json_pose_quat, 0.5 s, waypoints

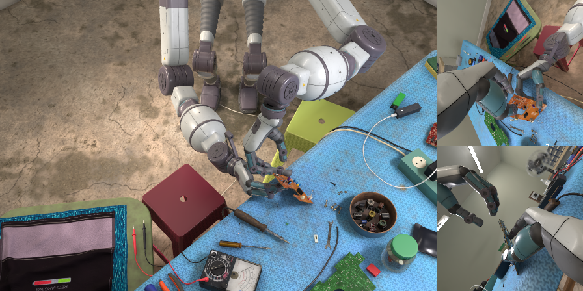R 945 190 56, 14 96 24, 95 -20 23, 24, tips 21 25 157, 23 86 157, 7 53 138. L 945 154 157, 21 50 -84, -44 82 37, 30, tips 22 -31 153, 30 -80 154, 6 -82 154. Camera 1746 44 1397, -56 -3 -83, -6 100 0
{"right": {"position": [0.945, 0.190, 0.056], "rotation": [0.438, -0.416, -0.457, -0.653], "gripper": 0.024, "thumb": [0.021, 0.025, 0.157], "index": [0.023, 0.086, 0.157], "middle": [0.007, 0.053, 0.138]}, "left": {"position": [0.945, 0.154, 0.157], "rotation": [0.162, -0.195, 0.939, 0.233], "gripper": 0.030, "thumb": [0.022, -0.031, 0.153], "index": [0.030, -0.080, 0.154], "middle": [0.006, -0.082, 0.154]}}

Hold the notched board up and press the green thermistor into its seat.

{"left": {"position": [0.970, 0.144, 0.143], "rotation": [0.102, -0.243, 0.917, 0.299], "gripper": 0.028, "thumb": [0.022, -0.034, 0.153], "index": [0.030, -0.082, 0.154], "middle": [0.005, -0.082, 0.155]}}
